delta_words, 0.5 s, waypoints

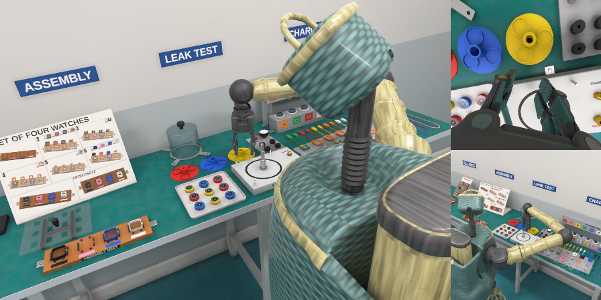R 8 598 1074, -4 100 5, 100 4 -7, 47. Base. Camera 1459, -5 49 87, 99 11 0

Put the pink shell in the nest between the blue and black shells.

R right 0 tipaway 0 B500500354
